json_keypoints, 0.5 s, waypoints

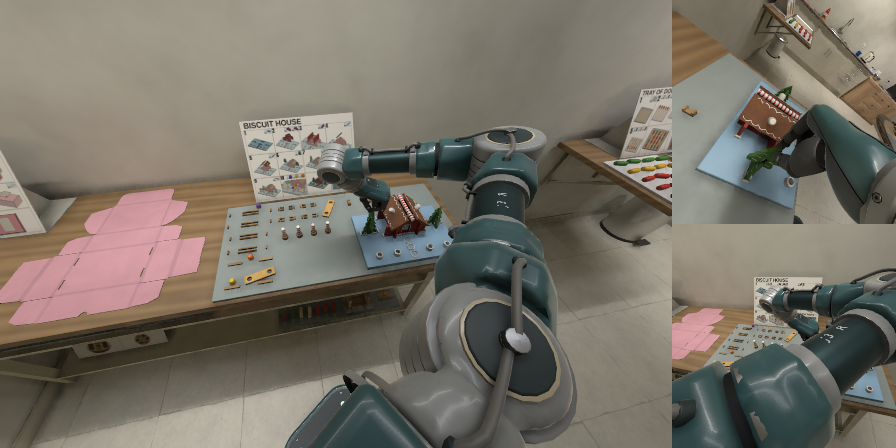R 387 -472 148, -4 -10 -99, -55 -83 10, 0, tips 15 37 124, 16 54 126, 6 44 66, -10 42 58, -22 41 53. Base. Head -43 49. Camera 110 -59 631, 48 -45 -75, -68 -73 0
{"arm": {"points": [391.0, -460.3, 267.2, 392.2, -463.7, 146.8, 381.2, -480.3, 148.9], "thumb": [15.2, 36.6, 124.1], "index": [16.1, 54.1, 126.3], "middle": [6.4, 43.9, 65.8], "ring": [-9.7, 41.6, 58.5], "little": [-21.7, 41.3, 52.9]}, "base": [0.0, 0.0, 0.000], "head": [-0.750, 0.849]}

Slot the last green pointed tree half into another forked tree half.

{"arm": {"points": [391.8, -460.2, 256.1, 392.2, -464.2, 135.8, 380.8, -481.0, 138.0], "thumb": [16.1, 43.7, 122.1], "index": [17.4, 45.9, 123.8], "middle": [6.4, 43.9, 66.2], "ring": [-9.9, 41.2, 59.1], "little": [-21.4, 41.3, 52.8]}, "head": [-0.748, 0.849]}
